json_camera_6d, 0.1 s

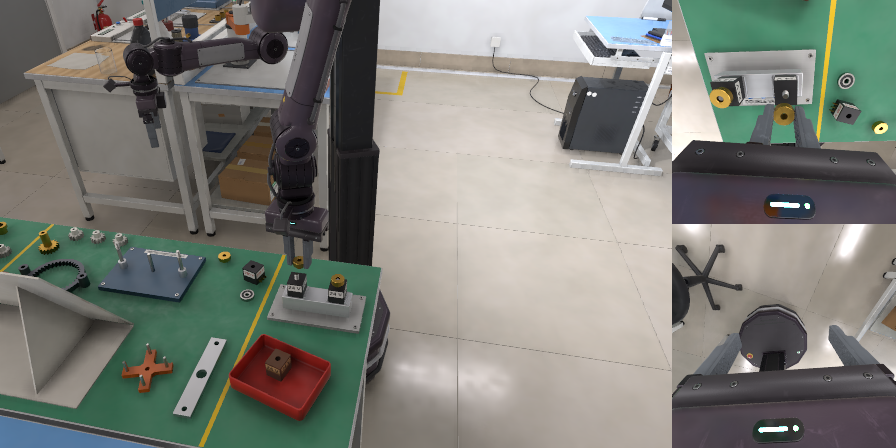R -506 -254 1390, 0 80 60, -23 -58 78, 110. L -73 71 987, 0 81 59, -95 -18 25, 24. Base. Camera 1560, 1 -80 -59
{"right": {"position": [-0.506, -0.254, 1.390], "rotation": [-0.973, 0.135, -0.189, -0.232, -0.580, 0.781], "gripper": 0.110}, "left": {"position": [-0.073, 0.071, 0.987], "rotation": [-0.305, 0.560, -0.770, -0.952, -0.182, 0.245], "gripper": 0.024}, "base": [0.000, 0.000, 0.000]}

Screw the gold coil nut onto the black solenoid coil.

{"right": {"position": [-0.506, -0.254, 1.389], "rotation": [-0.973, 0.134, -0.189, -0.232, -0.579, 0.782], "gripper": 0.110}, "left": {"position": [-0.079, 0.080, 0.977], "rotation": [-0.127, 0.584, -0.802, -0.992, -0.082, 0.097], "gripper": 0.000}, "base": [0.000, 0.000, 0.000]}
